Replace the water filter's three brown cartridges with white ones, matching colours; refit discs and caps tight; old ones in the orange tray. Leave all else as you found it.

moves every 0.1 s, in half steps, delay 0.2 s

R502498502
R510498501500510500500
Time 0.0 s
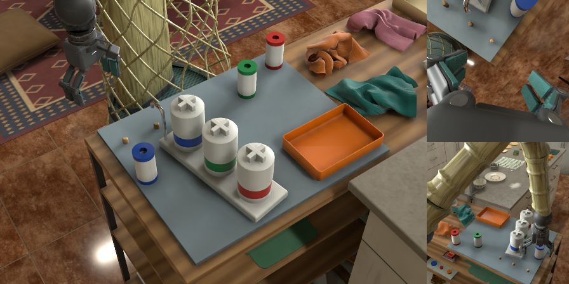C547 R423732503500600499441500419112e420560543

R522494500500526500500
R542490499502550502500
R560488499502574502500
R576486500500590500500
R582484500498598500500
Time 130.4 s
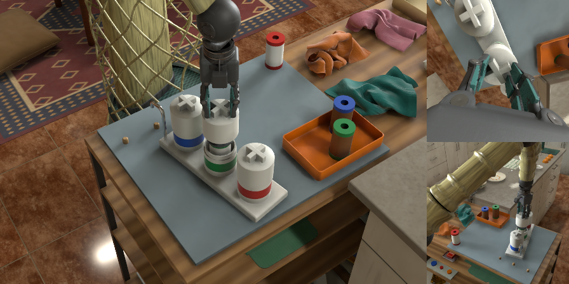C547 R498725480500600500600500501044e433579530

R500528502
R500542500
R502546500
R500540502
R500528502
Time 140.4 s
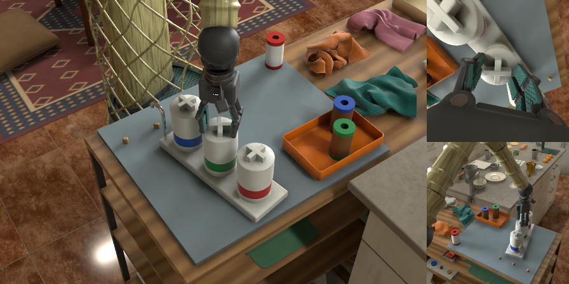C547 R498740480500600500400500500060e492584548

R500498500500380500500
R502498502500382500500
R502498502502382500500
R500500502502382500500
R500500502500382498500
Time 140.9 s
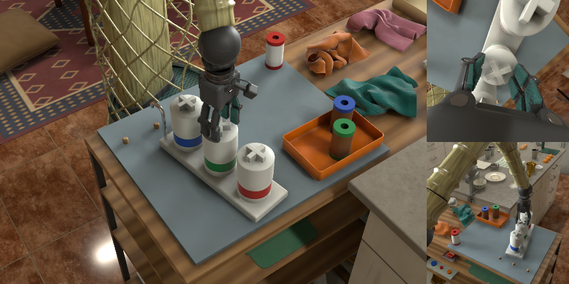C547 R498740480499600500457500410060e474581540

R500498502500382498500e432504471
R500498502500382498500
R502498500500396500500
R500498500500422500500
R500500500500454500500
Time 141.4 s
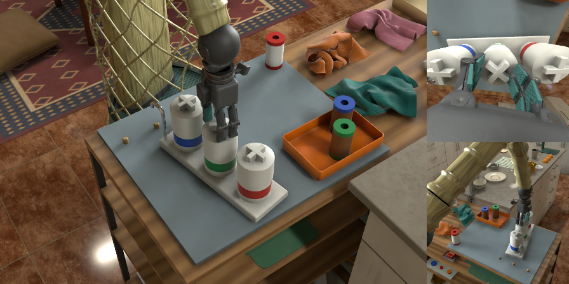C547 R498740480500600500559500419060e456582532

R502500502500480500500
hold
hold
hold
R498500502500502500473
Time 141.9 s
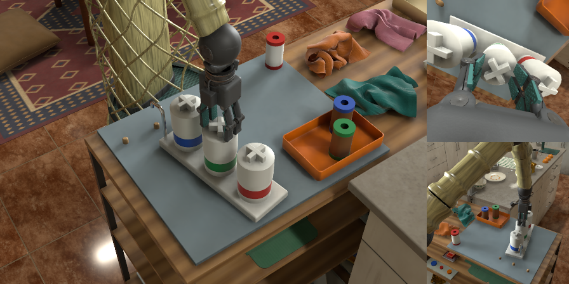C547 R498740480500600500575500434060e453583531

hold
R500498502
hold
hold
hold
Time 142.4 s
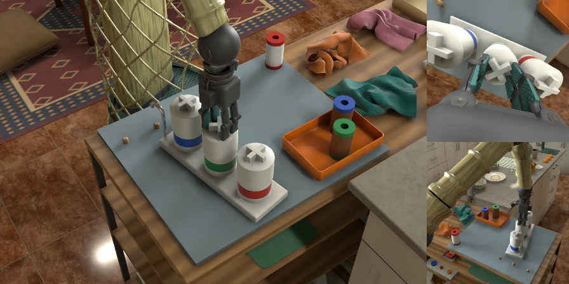C547 R498740480500600500575500433044e453583531

R502498502500526500500
R502498502500574500500
R502498502500608500500
R502498502500616500500
R502498502500618502500e576494532
R500498502500620502500
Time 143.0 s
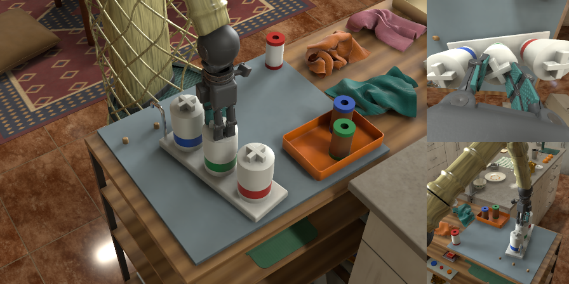C547 R498741480500600500515500401044e463581535

R502498502500618502500
R500498500500618502500
R500498500500618504500
R500498500500618504500
R500498500502618504500e583518541
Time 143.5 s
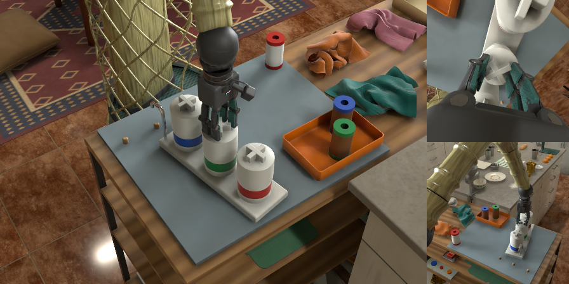C547 R498741480501600500417501444044e481582543

R500498500502618504500
R500498500502618504500
R500498500502618504500
R498498500502618504500
R498498500502618502500e577546542
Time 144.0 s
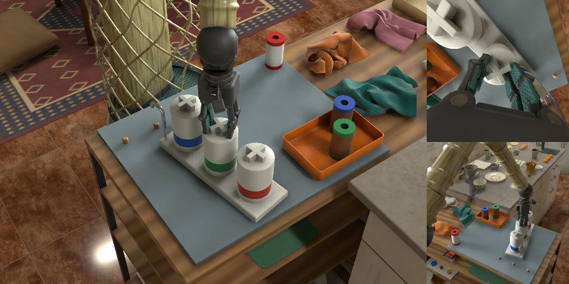C547 R498741480501600499408501540044e496585550

R498498500502620502500
R498498500502618504500
R498498500502602502500
R498498500502572502500
R498496500502546502500
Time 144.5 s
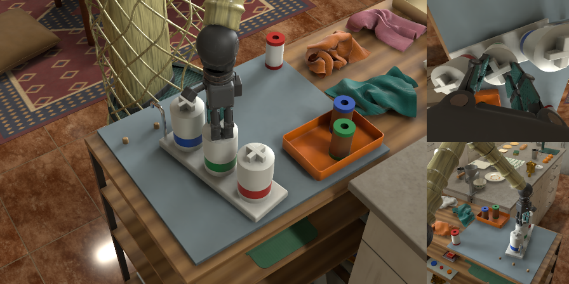C547 R498741480501600499501501600044e515597562

R500496500502538502500
R500496500500526500500
hold
hold
R500496500500512500511
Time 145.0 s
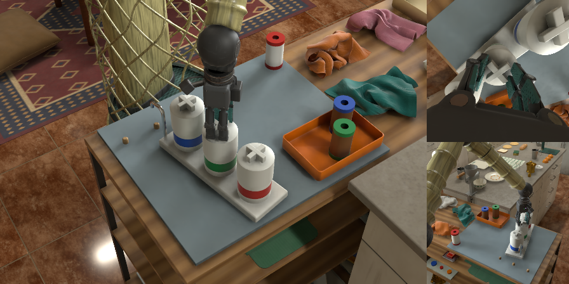C547 R498741480500600500520500598048e518599564

hold
hold
hold
R498498502
R498486502
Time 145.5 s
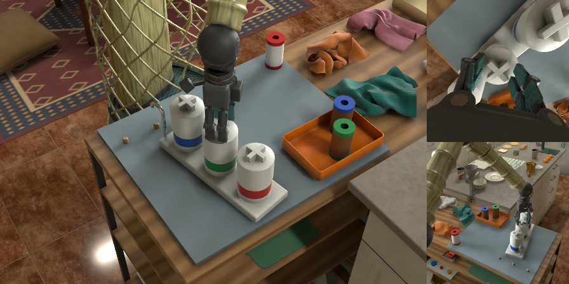C547 R498741480500600500525500597060e518599564

R500470500
R504464496500496500503e503486512
R513466489500490500507
R530470472500480500500
R546472451500472500503
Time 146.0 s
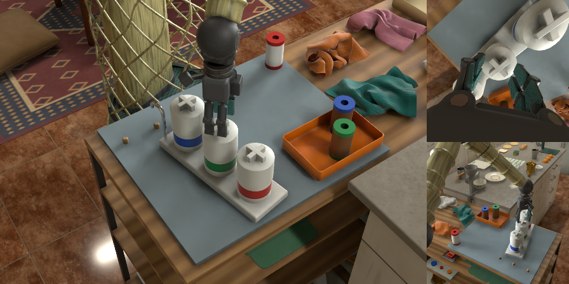C547 R499734479500600500522500598067e519596566

R559476436500468500500
R565480433500464500500e498530480
R559486440500468500500
R546494453500476500500
R526504472498484500500
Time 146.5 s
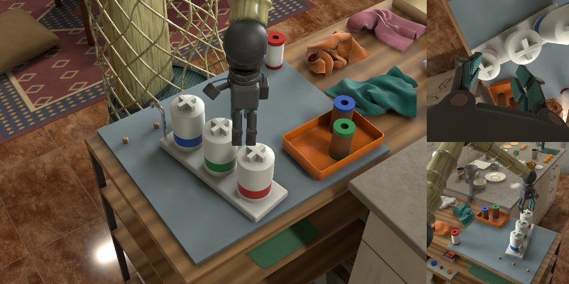C547 R513728465500600500495500600070e518600563

R513512489498490498500
R504512498
R502510502
R500506502
hold
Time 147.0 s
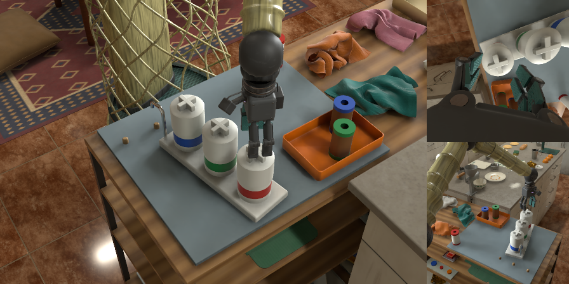C547 R518730460500600500485500599070e517605559

hold
hold
R500510502500510500495
R502522502500520500490
R502534502500524500500
R502540500500520500500
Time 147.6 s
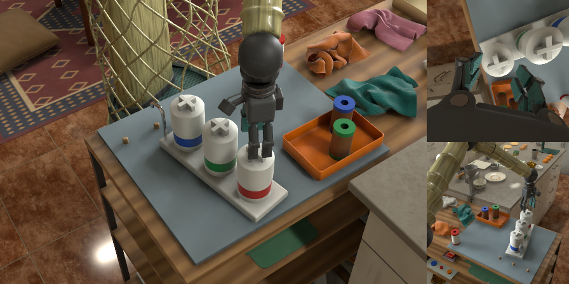C547 R518733460500600500490500599065e517607559

R500534500500512500500
R500522502500504500473
R500510502
hold
hold
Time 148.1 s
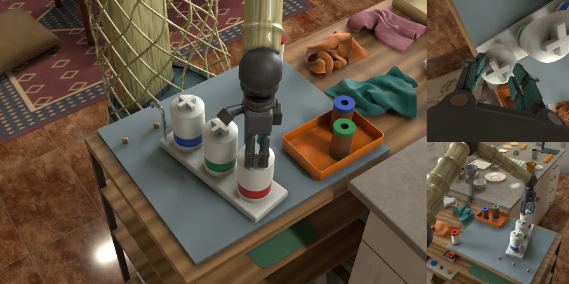C547 R518741460500600500502500600045e518613557

R500500502500496500500
R500500502500474500500e500498500
R500500502500446500500
R500500502500414500500
R500500502500392500500
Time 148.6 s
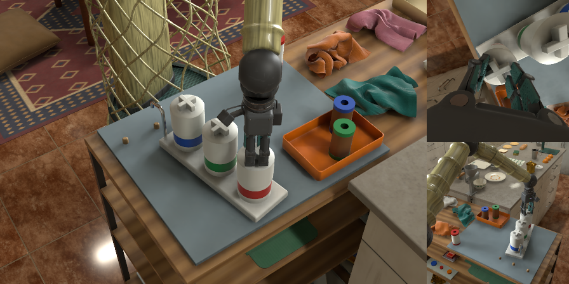C547 R518741460500600500495500600044e518613557

R500500502500384498500e462468475
R500500502500384498500
R500500502502384498500
R500500502502384498500
R500500502502384498500
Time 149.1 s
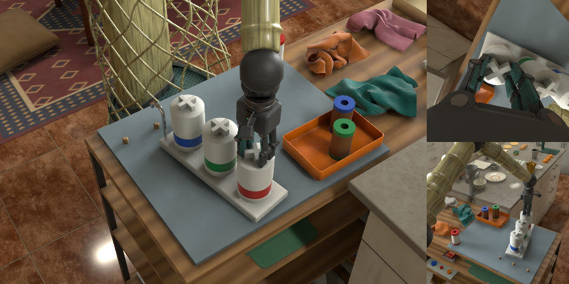C547 R518741460499600500416500554044e510606551

R500500502502384498500
R500500502504386498500e446484468
R500500502504384500500
R502500502504384500500
R502500502504384500500
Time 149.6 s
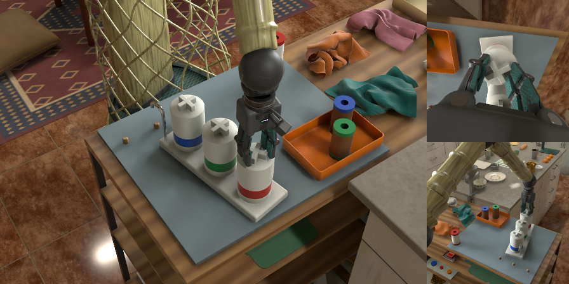C547 R518740460500600499413499451044e496599543

R500500502504384500500
R500500502504384500500
R500500502504386500500
R502500502504384500500e444508470
R502500502504384500500
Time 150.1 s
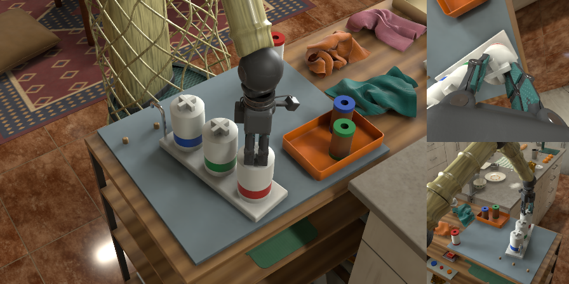C547 R518740460500600499503499400044e480596535

R502500502504384500500
R502500502504386500500
R502500502504390500500
R502500502504412500500
R502500502504438500516
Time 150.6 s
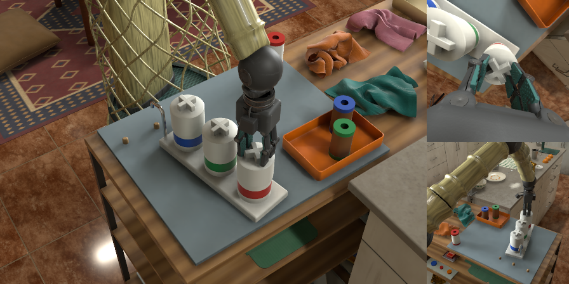C547 R518740460500600498590499456044e465597527

R502502502504468502500
R502500500502490502500
hold
R500498502500504500500
R500498504500526500500
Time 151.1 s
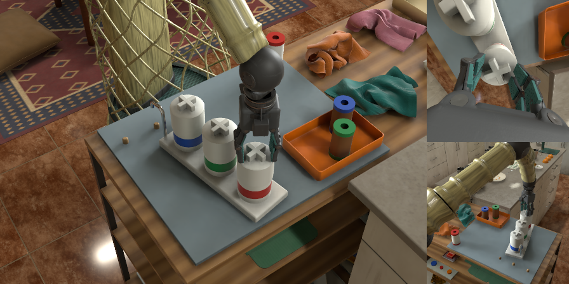C547 R518740460500600499600500504060e458600524

R500498502500554500500
R500498502500584500500
R500498502500606500500
R502498502500614500500e564486529
R500498500500614502500
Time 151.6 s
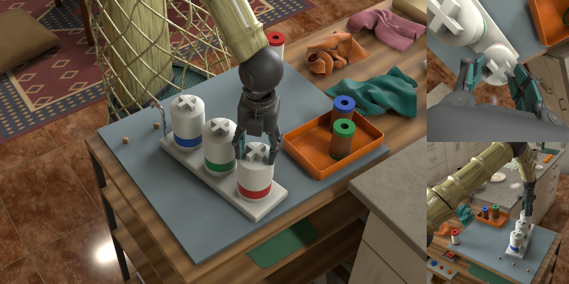C547 R518740460500600500590500457060e465598527

R500498500500616502500
R500500502498616502500
R500500502498616502500
R500498502500616500500
R500498502500616500500
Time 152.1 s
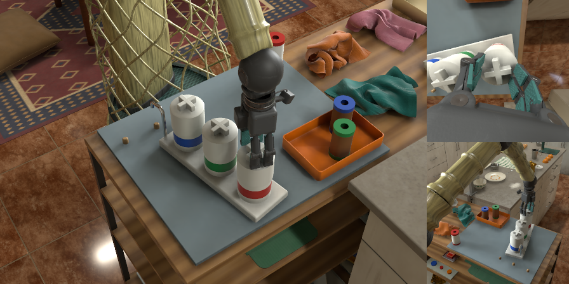C547 R518740460500600500515500401060e479596534

R500498500500616502500
R500500500500616502500e563516535
R502500502500614502500
R502498502498614502500
R500498502498614502500
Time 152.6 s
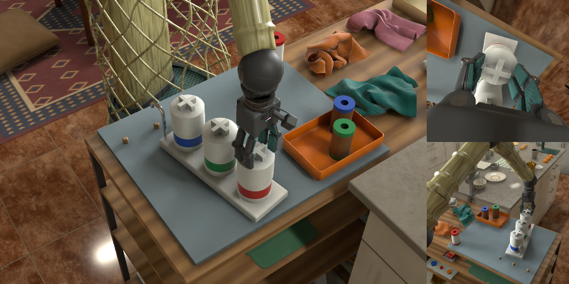C547 R518740460500600501419500441060e494598542

R498500502500616500500
R498500500500616500500e550530530
R500500500500616502500
R502498502500614502500
R500498502498614502500
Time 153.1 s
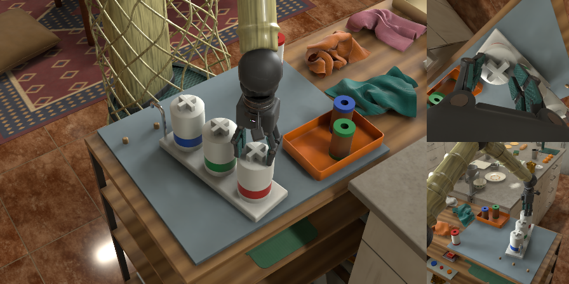C547 R518740460500600500410500544060e508604550

R498498500498612500500
R500500502500590500500e530530520
R500500500500562500500
R502500502500532500500
hold
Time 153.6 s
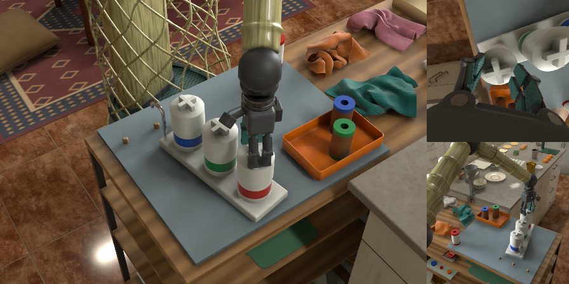C547 R518740460500600500489500599060e518612557

hold
hold
R500500500500500502473
hold
hold
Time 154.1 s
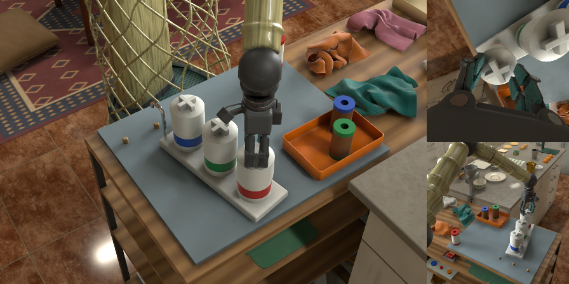C547 R518740460500600500503500600060e519614558

hold
R500498502500494500500
R500498500500472500500
R500500500500446498500
R500500500500418498500
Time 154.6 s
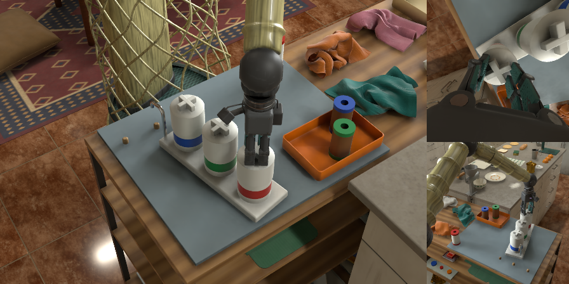C547 R518740460500600500499500600044e519613558

R500500500500396498500e468470477
R500500500500386498500
R500500500502384498500
R500500500502382498500
R500500500502382498500e448472468
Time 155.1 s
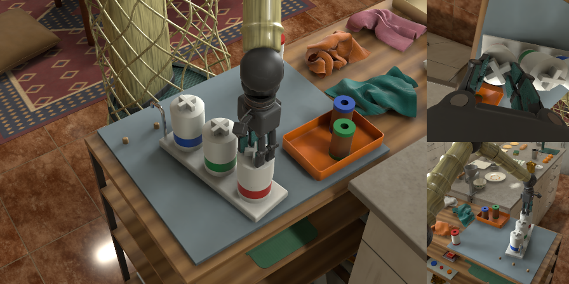C547 R518740460499600500431500572044e513607553

R500500500504382498500
R500500500504380500500
R500500500504382500500
R500500500504382500500e444486468
R500500500504382500500
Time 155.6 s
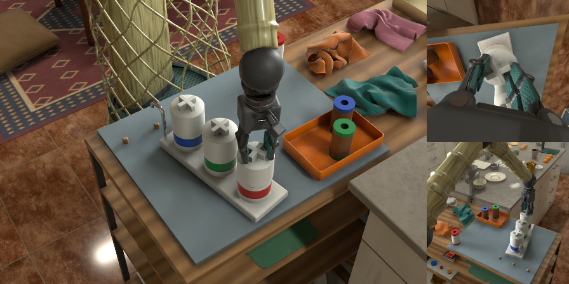C547 R518740460500600499405499470044e499599545

R502500502504380500500
R502500502504382500500
R500500500504382500500e441500465
R502500502504382500500
R502500502504384500500
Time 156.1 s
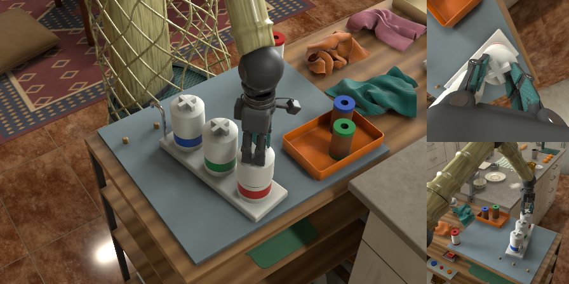C547 R518740460500600498485498401044e484596537

R502500500504406500500
R502500500504434500516
R502500502504464502500
hold
hold
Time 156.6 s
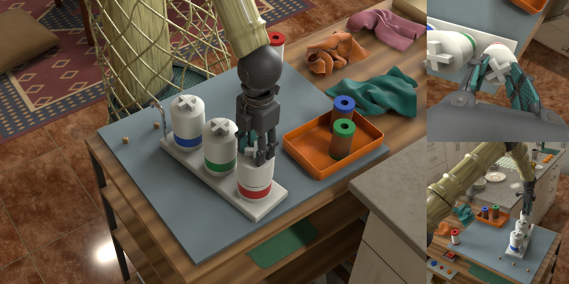C547 R518739460501600498570498428047e470596530

R500498502502506500500
R500498502500534500500
R500498500500568500500
R500498502500596500500e552494526
R500498502500612500500
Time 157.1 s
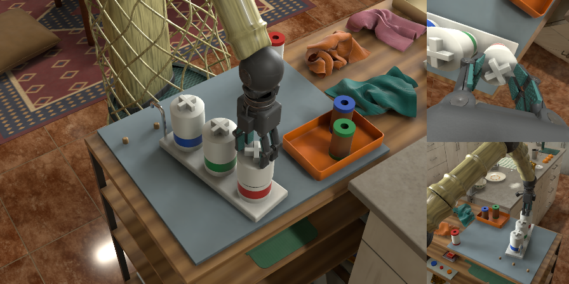C547 R518740460500600500566500425060e470597530

R502498502500618502500
R500500502500618502500
R500500500498618502500
R500498500498618502500
R500498502500620502500e563514537
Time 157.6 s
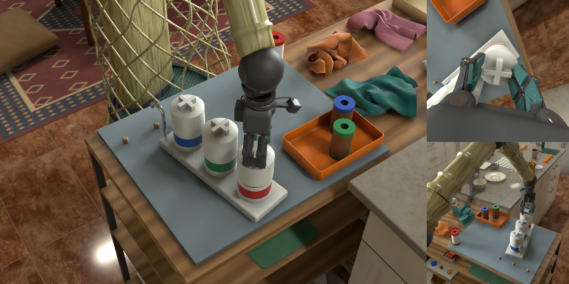C547 R518740460500600500471500404060e485596537

R500500502500620500500
R502498500498618500500
R500500502500618502500
R500498502500618502500e555528534
R500498502500616502500
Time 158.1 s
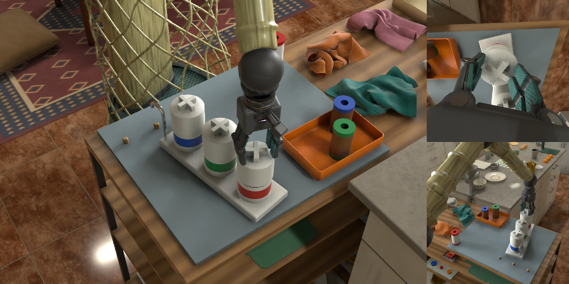C547 R518740460500600500400500495060e503601548

R500500502498594500500
R500500500498566500500
R498500500500534500500
R500498500500512500500
hold
